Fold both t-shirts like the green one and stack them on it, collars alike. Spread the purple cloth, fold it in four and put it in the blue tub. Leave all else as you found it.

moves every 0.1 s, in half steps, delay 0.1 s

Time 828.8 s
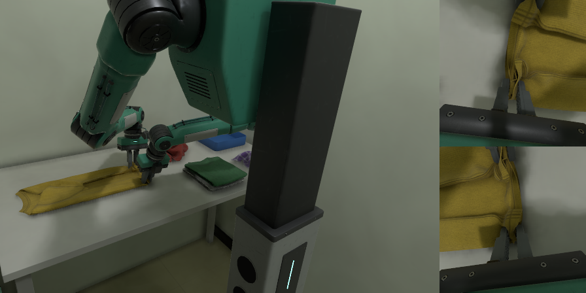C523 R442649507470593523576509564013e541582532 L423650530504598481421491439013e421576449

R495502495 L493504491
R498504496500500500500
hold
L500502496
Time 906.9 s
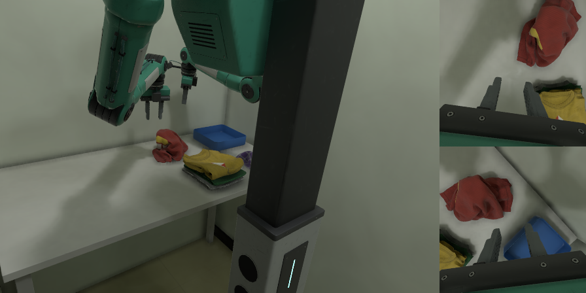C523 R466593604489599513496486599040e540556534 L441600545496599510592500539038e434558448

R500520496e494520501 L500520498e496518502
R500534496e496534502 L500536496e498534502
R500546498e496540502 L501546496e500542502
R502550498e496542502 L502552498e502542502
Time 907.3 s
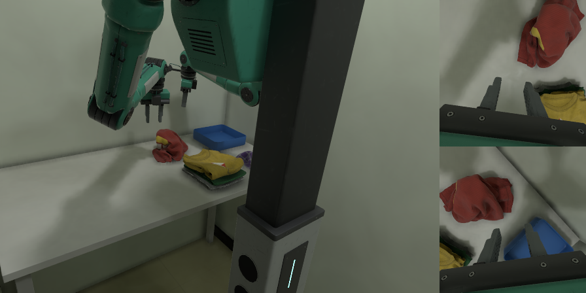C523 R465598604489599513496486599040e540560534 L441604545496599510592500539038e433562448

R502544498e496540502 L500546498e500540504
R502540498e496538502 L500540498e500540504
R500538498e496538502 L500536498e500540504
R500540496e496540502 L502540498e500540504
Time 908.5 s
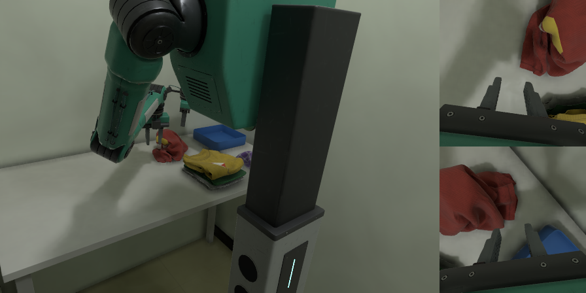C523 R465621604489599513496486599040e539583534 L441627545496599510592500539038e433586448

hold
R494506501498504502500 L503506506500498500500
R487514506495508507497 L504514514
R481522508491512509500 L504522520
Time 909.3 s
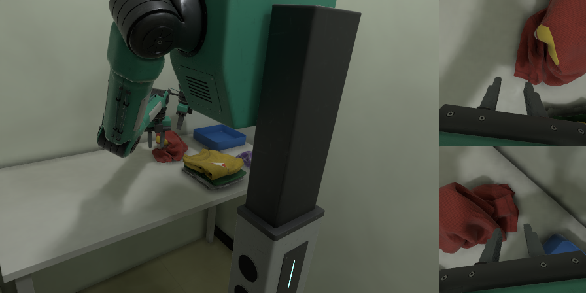C523 R460628607482598506507495600037e534581535 L443634551496600508592500540038e437583454

R486542504491502505500 L506532515
R490540501492500501500 L503530512
R492536501494498501500 L503528508502500498500
R496530500496498500500 L502520504
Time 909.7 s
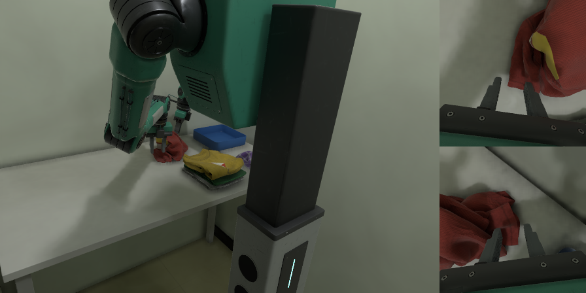C523 R456638608479598499509503600037e528576538 L444642555497600508592500540038e440582458

R500522498 L500514500
R501510496500500500500 L500506500
R501502496 L500502498
hold
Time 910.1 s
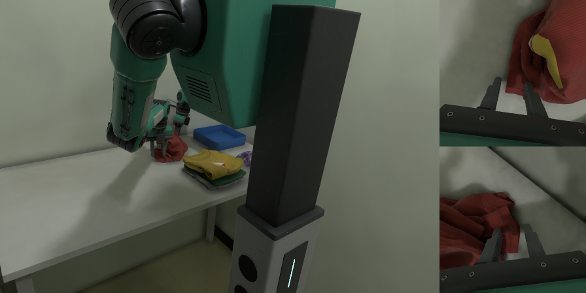C523 R456643609479598497509505600037e527574539 L444645556498600508592499540038e441582459

hold
hold
hold
R502496498
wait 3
R502500498
R506502497 L500502498
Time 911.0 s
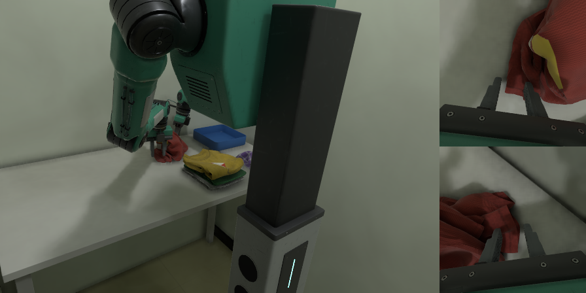C523 R456643609479598497509505600037e527574539 L444645556498600508592499540038e441582458

R508504497 L500504498
R507504495 L502504498
R505504495 L502504498
R501504496 L500504498
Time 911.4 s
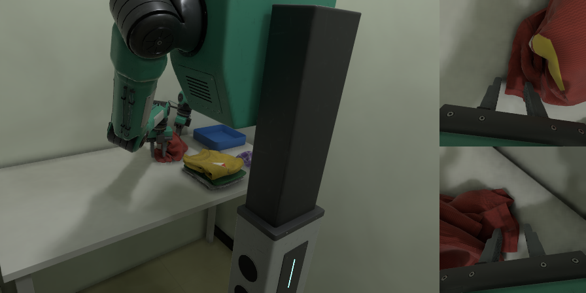C523 R457644608479598497509505600037e528575538 L444646556498600508592499540038e441582459

R500504496 L500504498
R498502496 L500504498
R500502498 L500504498
R500502498 L500504498
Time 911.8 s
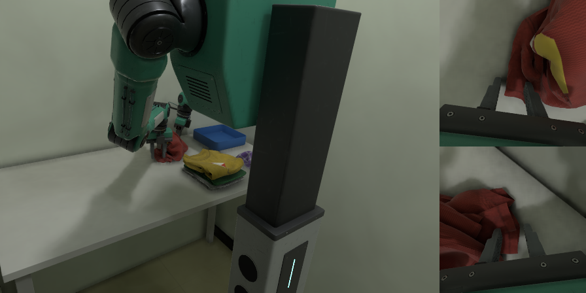C523 R457646608479598497509505600037e528575538 L444648556498600508592499540038e442581459

R500504496 L500504498
R500504496 L500504498
R500504496 L500504498
R500504498 L500504498
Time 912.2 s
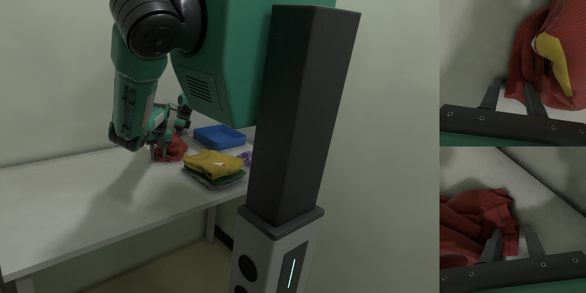C523 R457647608479598497509505600037e527575539 L444649556498600508592499540038e442581459

R500504498 L500504498
R500502496 L500504498
R498502496 L502504500
R498502496 L500506498
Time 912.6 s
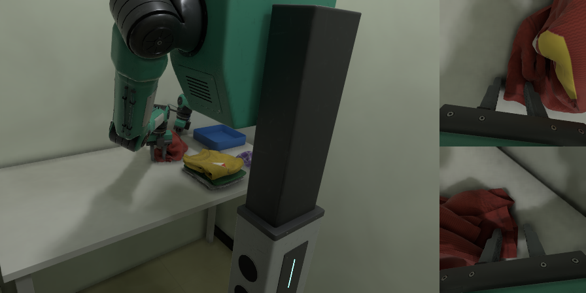C523 R457648608479598497509505600037e527574539 L444650556498600508592499540038e442581459

R500504498 L500504498
R500504498 L500504496500500500500
R500504496500500500496 L500504498500500500494
R499504494 L502504498
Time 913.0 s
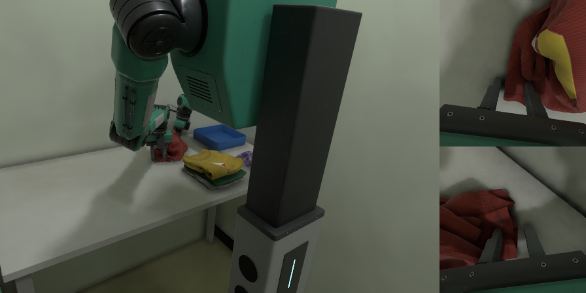C523 R456649608479598498509504600033e526573539 L444650557498600509592498540037e442581460

R499504492498500500494 L504504500500500500490
L504506498
R501502492500500500495 L502504498500500502495
R501502490 L504504498
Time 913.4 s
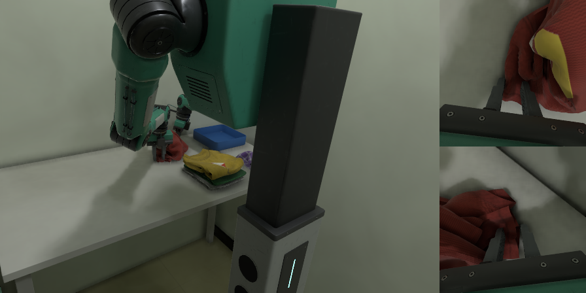C523 R456649608479598497509505599022e526574539 L445650557498600509592498540022e443581460

R501504492500500500496 L504506498498500500495
R501504492 L504506498
R501504492500500500495 L504504498500500500496
R501504492
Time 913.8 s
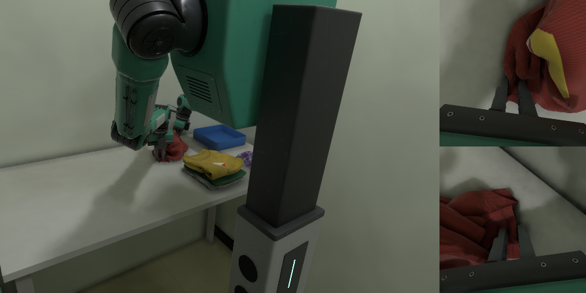C523 R456649607479598497509505599013e527575538 L446650557499600509592497539013e443581460

R501504492500500500494 L504506500498498502494
R501504488500500500494 L508506501498498502494
R501506488 L508504499500500500495
hold
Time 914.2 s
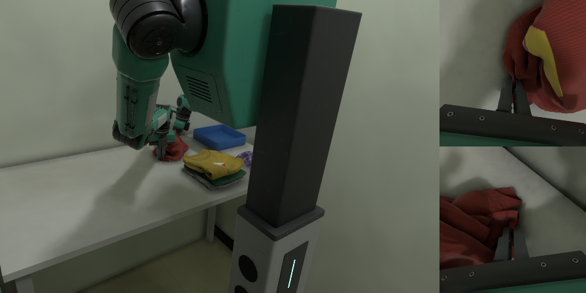C523 R456649606478598497509505599005e527575537 L447650558498600509592498540003e444580461

R501504494
R501504494 L501506496
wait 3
R501490494 L500492496
R503472492500502500500 L497474494498500502500
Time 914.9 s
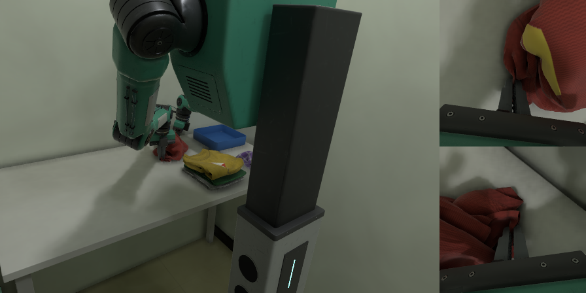C523 R456649606478598497509505600005e527576537 L447650558498600509592498540003e444581461

R503450494500506502500 L493454493500498504500
R505436491502508502500 L489440489
R507430489502508504495 L482436484502498504500
R506434487502508504500 L478436485502498504500
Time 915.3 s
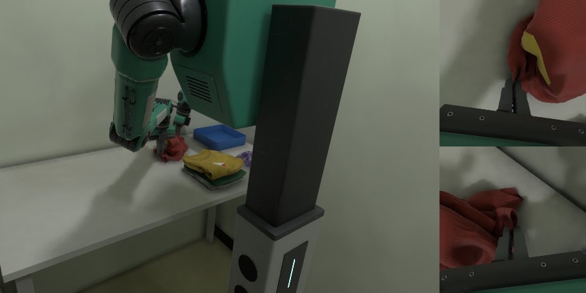C523 R457638604477597499513504599005e532581533 L445640557496599510591499541003e441582458

R504440487502512504500 L471440481504498503500
R502446484503514506500 L467444480506498503500
R501450476503516506500 L461450475509496505500
R499450472503518506500 L456450471511494505500
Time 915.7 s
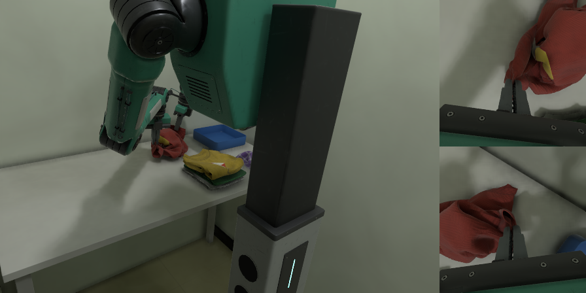C523 R458626601474596503522503598003e535585529 L439628553493599514591501542003e434583452

R496454468505518507500 L450452468513494504500
R494456467505520509500 L445454464513494506500
R494460465505520509500 L443456465515494508500
R494460465505520507500 L443458463515494508500e460504453
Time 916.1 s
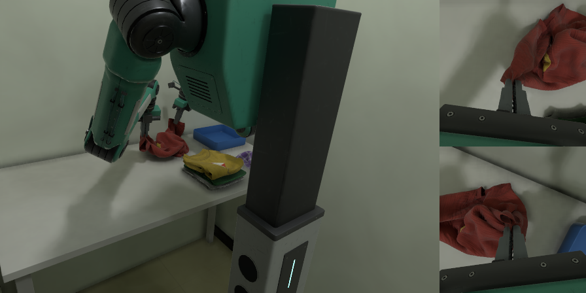C523 R457617596469595510534501594003e536588523 L429619547489597521589500546003e429585445

R494462467507520507500 L443460463513494508500e460500455
R492462467507520509500 L443462465513494506500e465500458
R494464468505518509500 L445464464513494506500
R494466470503516508500 L447464464511494507500
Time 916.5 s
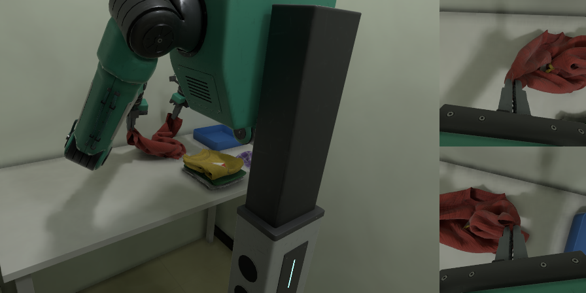C523 R456609589465592519548500588003e536592515 L417610540482593531587500549003e421586434

R495466472505516507500 L449462464511494507500
R494466470505516509500 L449464464511494507500
R496466470503516512500 L447466462511494507500
R496468470503514512500 L445466460509494507500
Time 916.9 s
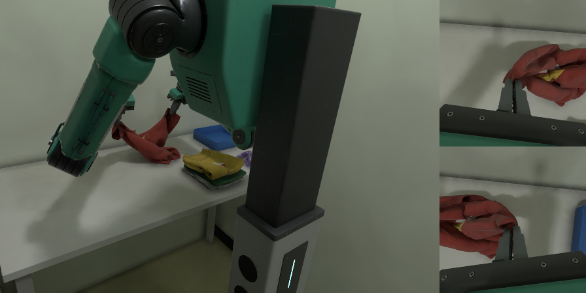C523 R454602582462589526558501581003e535594508 L405602532476590538585500553003e415586424

R495470472503512510500 L445468460509494509500
R495472472503512510500 L445470462511494509500
R495476474503512512500e487504463 L449472464511494507500
R495478476503512512500 L453474465509494505500
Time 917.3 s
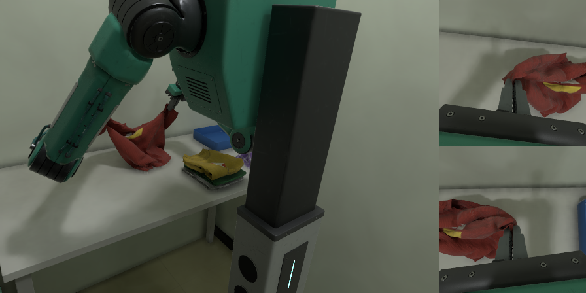C523 R453595576457584533566504575003e533596499 L392595523469584544582500557003e409584412

R496482480503510508500 L462480470507496505500
R498486486503506506500 L473486479505498505500
L487490490
R502498498
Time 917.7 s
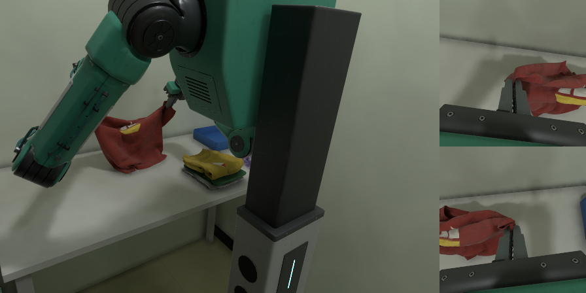C523 R452591572455581537570507571003e532597494 L384591517465581547581500559003e407583406

hold
hold
hold
hold
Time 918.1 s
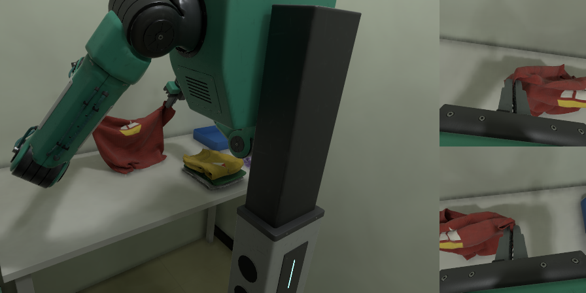C523 R451592572455581537570507571003e532597494 L384591517465581547581501559003e407583406

R504498500 L504498500
L504498501
R504500500 L504498501
hold
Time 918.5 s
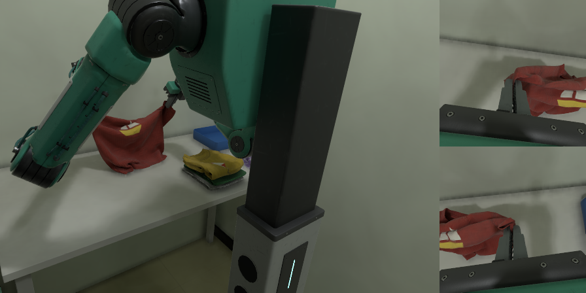C523 R452591572455581537570507571003e532597494 L384591517465581547581501559003e407583406

hold
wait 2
R504496500 L504496500
R504488500e500490502 L504488500e496486502
R502474500e500476502 L502474500e496472502
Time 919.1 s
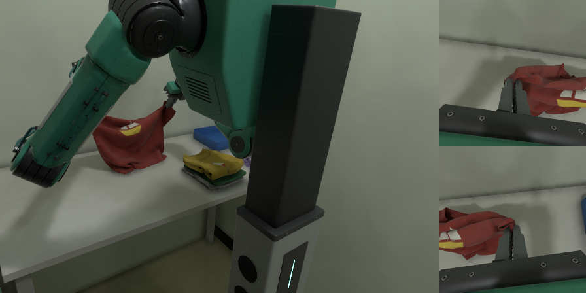C523 R452591572455581537570507571003e532596494 L384591517465581547581501559003e407582406

R502460500e498462502 L502460498e498460502
R504452500e496456502 L502450498e499456504
R504446500e495454505 L502444500e497454506
R502450500e497456504 L502450500e499456506
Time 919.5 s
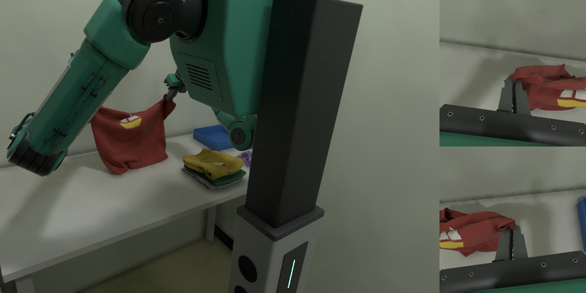C523 R452583572455581537570507571003e532590495 L384582517465581547581501559003e406576406

R502454500e499458504 L504454500e499458504
R502460498e500460502 L504458500e500460504
R504460498e500460500 L502458500e500460504
R504458500e498458500 L502458498e500460504
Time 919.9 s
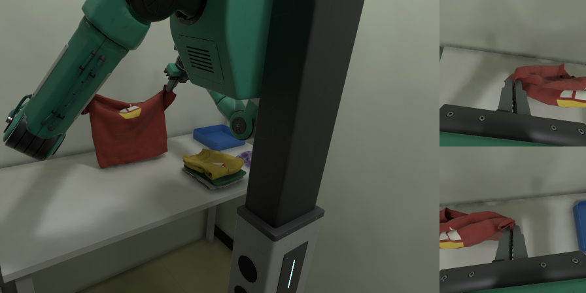C523 R452573572455581537570507571003e532581495 L384573518465581547581501559003e406567407

R502454500e498458502 L504456498e500458504
R502458500e498458502 L504458500e500458502
R504460500e500458500 L502458500e500458504
R504462500e502458500 L502460500e500458502
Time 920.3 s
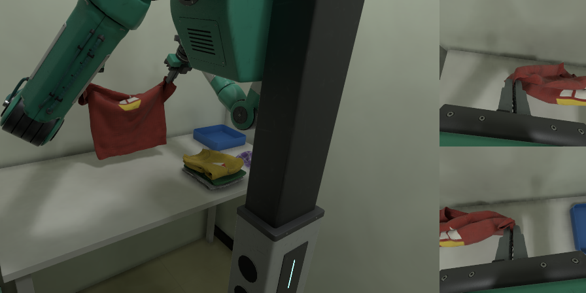C523 R452564572455581537570507571003e532572495 L384564517465581547581501559003e406558407

R502470500e504460498 L504470500e502460500
R502484500e502476498 L504484498e502478500
hold
hold
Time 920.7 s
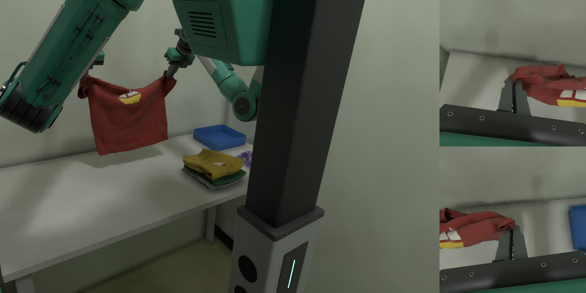C523 R452559572455581537570507571003e532564494 L384559517465581547581501559003e406550406

hold
hold
R504496498
hold
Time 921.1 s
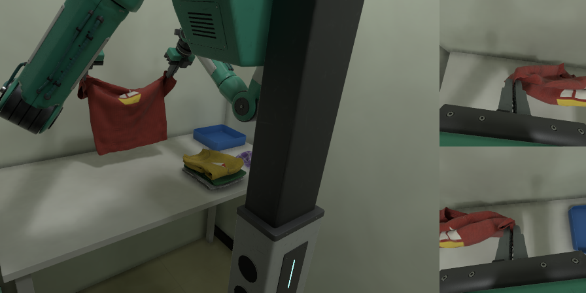C523 R452559572455581537570507571003e532564494 L384559517465581547581501559003e406550406

hold
hold
hold
hold
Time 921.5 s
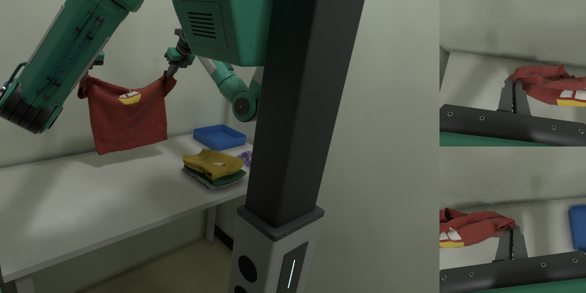C523 R452559572455581537570507571003e532564494 L384559517465581547581501559003e406550406

hold
hold
hold
hold
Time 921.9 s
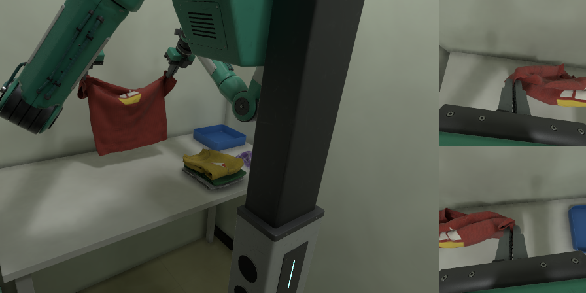C523 R452559572455581537570507571003e532564494 L384559517465581547581501559003e406550406

hold
hold
hold
hold
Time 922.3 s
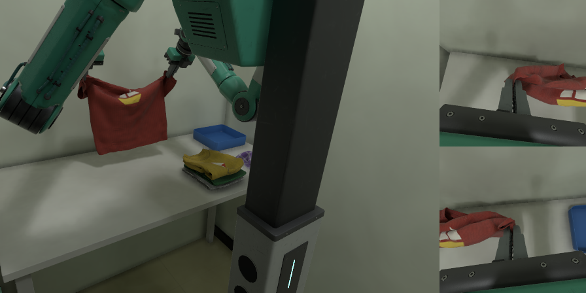C523 R452559572455581537570507571003e532564494 L384559517465581547581501559003e406550406

hold
hold
hold
hold
hold
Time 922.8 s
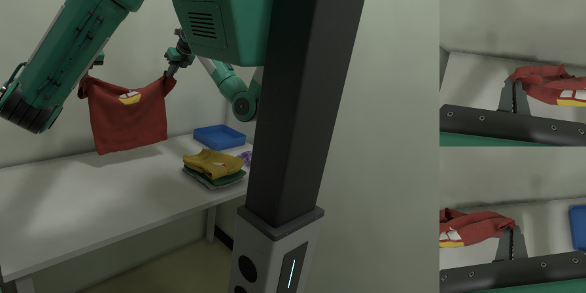C523 R452559572455581537570507571003e532564494 L384559517465581547581501559003e406550406

hold
hold
hold
Le513510510
L502496500e541528521
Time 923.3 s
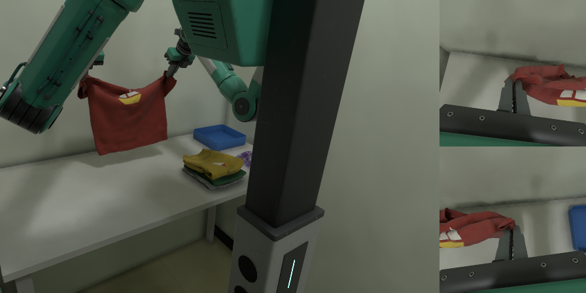C523 R452559572455581537570507571003e532564494 L384559517465581547581501559003e406550406

Le562538529
Le569538534
L504498500e571536536
Le571532540
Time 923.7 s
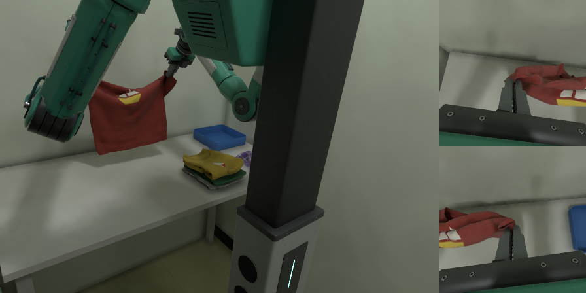C523 R452559572455581537570507571003e532564494 L384559517466581547581500559003e418557411

L502498500500498500500e574528541
Le559518537
hold
hold
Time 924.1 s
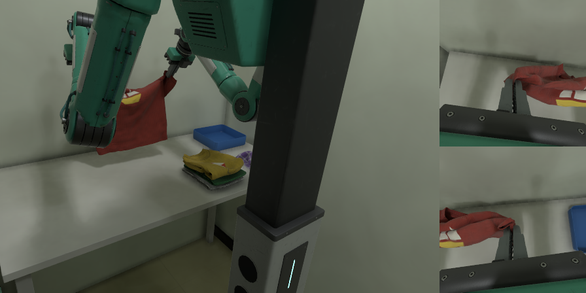C523 R452559572455581537570507571003e532564494 L384559518466581547581500559003e433564419

hold
hold
L502498498
Re507500511
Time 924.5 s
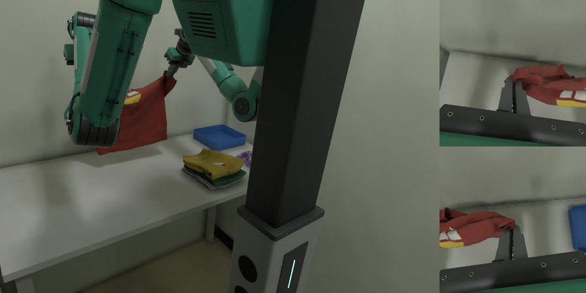C523 R452559572455581537570507571003e532564494 L384559518465581547581500559003e433564419

Re519502526
hold
hold
hold
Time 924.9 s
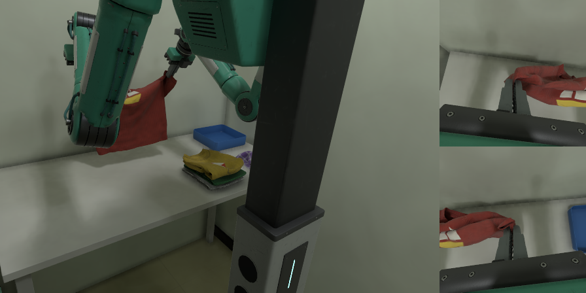C523 R452559572455581537570507571003e535565497 L384559517465581547581500559003e433564418

hold
B500503500
B500513500
B500527500
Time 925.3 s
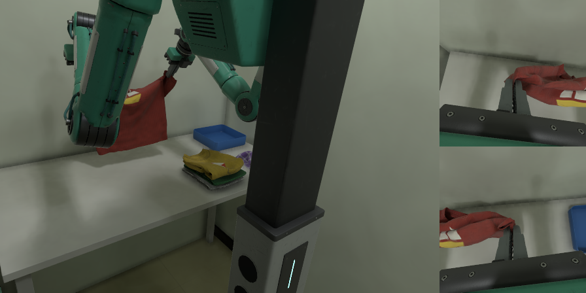C523 R452559572455581537570507571003e535565497 L384559517465581547581500559003e433564418

B500535500
B500531500
B500517501
hold
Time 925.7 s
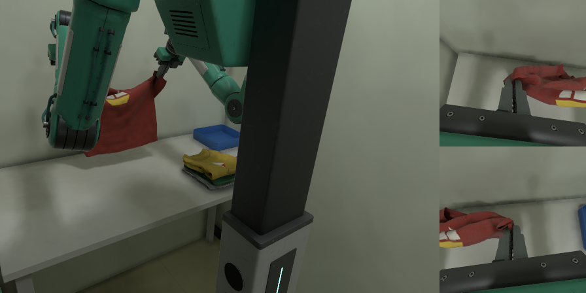C523 R439559562455581537570506571003e524565488 L372559508466581547581500559003e422564409

hold
hold
hold
hold
